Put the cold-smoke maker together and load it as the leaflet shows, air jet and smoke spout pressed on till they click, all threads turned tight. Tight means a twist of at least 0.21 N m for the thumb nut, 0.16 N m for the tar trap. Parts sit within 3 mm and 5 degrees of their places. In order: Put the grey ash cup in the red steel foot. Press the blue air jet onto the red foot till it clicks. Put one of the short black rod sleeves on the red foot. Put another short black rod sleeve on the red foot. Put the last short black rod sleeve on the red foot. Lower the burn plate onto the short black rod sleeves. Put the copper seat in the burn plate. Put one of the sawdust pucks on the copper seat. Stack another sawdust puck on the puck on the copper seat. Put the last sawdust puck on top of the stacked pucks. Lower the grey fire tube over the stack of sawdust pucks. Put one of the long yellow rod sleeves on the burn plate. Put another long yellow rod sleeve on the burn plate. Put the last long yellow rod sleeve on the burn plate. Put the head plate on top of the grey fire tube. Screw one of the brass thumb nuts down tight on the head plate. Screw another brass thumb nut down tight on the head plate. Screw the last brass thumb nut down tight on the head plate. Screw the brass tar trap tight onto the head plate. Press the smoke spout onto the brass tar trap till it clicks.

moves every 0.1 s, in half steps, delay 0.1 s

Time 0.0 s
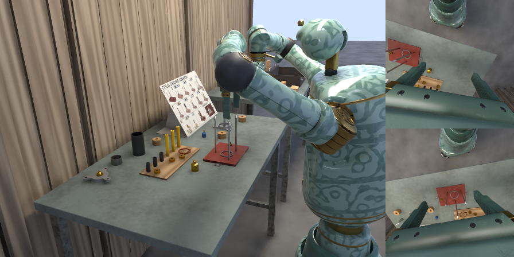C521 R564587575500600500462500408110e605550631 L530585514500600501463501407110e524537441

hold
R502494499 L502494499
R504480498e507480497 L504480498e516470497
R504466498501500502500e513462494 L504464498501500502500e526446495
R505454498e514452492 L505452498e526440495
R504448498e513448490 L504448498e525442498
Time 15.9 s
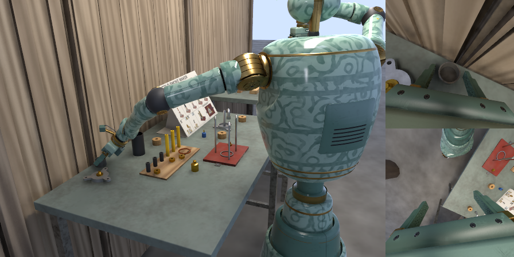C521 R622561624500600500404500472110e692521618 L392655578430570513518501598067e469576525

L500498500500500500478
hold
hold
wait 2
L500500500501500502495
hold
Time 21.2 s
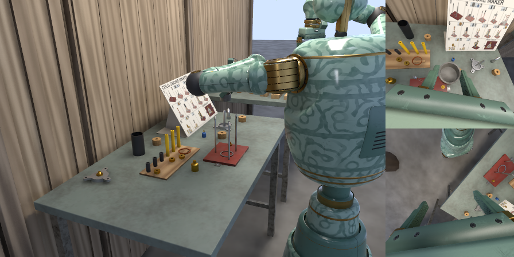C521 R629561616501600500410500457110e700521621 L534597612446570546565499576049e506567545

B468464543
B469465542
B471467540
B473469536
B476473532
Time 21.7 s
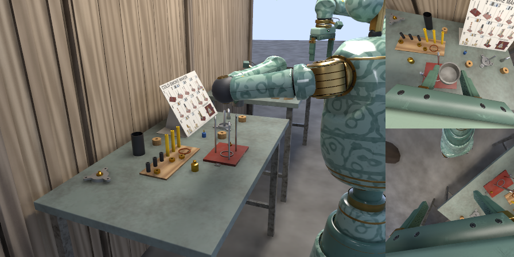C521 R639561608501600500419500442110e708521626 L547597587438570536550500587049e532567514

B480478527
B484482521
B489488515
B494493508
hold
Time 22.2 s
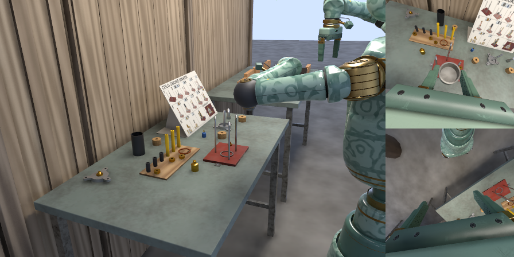C521 R645560605500600500424500435110e711521628 L554597577436570531543500590049e543567505

hold
hold
hold
hold
L502514499
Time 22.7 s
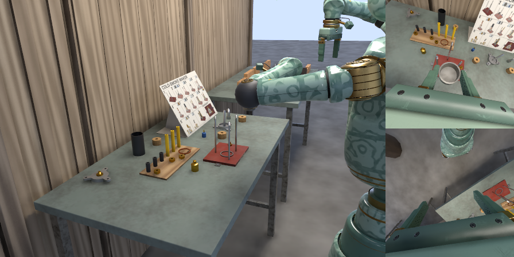C521 R645561605501600500424500435110e711521629 L554597576436570531543500590049e543567504

L500532500
L499554498
L501572497
L501580497
L501580497
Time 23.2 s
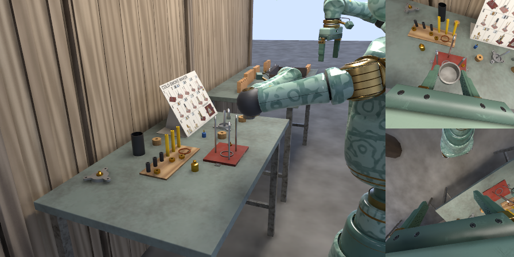C521 R645561605501600500424500435110e711521629 L554611576435570530542500591049e546578502

L501582497
L501582497
L501580497500502500500
L499580498
L490578502
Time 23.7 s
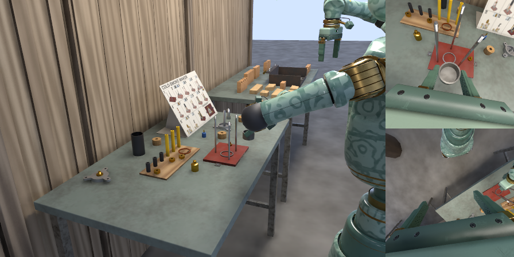C521 R645561605501600500424500435110e711521629 L554634576435570531543500590049e549588500

L484572507500500500500
L482556508
L484534507
L490514502
hold
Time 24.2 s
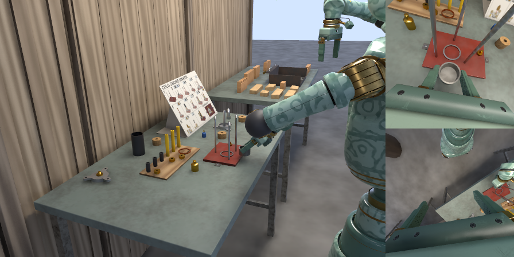C521 R645561605501600500424500435110e711521629 L549649578435570531543500590049e551592500

hold
L502498499
L498498501
L488498507
L475498513
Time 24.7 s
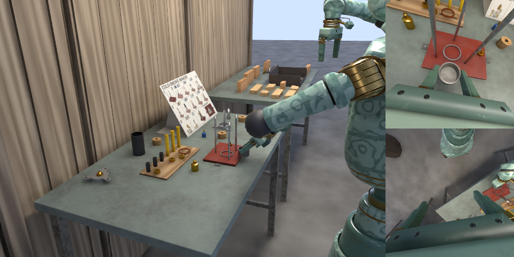C521 R645561605501600500424500435110e711521629 L548649579435570531543500590049e551591500

L464500518
L457500521502502499500
L455500522
L455500522500500500500
L461502520
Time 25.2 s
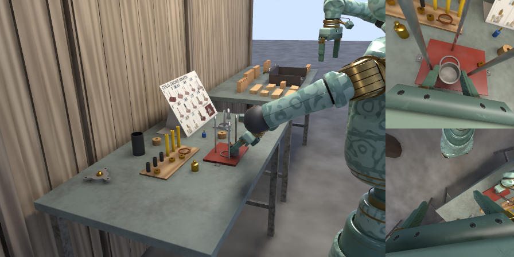C521 R645561605501600500424500435110e711521629 L538650584436570531543500590049e550589502

L468504516
L483508510
L495512502
hold
hold
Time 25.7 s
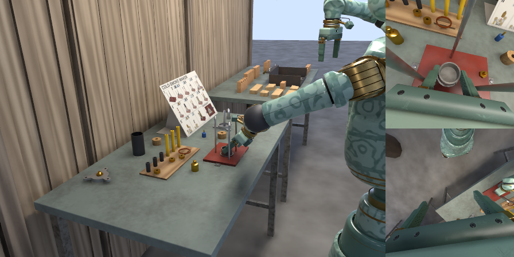C521 R645561605501600500424500435110e711521629 L532652587436570531543500590049e551588504

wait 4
L501500497
hold
hold
hold
L500500500500500500510
L500500500500500500503
hold
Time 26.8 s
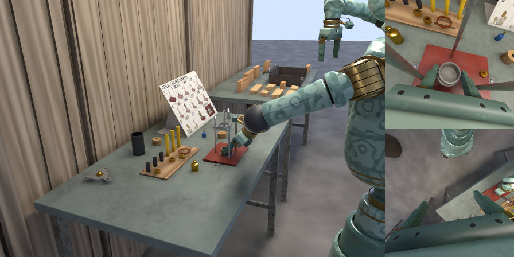C521 R645561605501600500424500435110e711521629 L532652587436570531543500590056e551588504

hold
hold
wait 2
L510490493
L525482487e492492492
L541470480
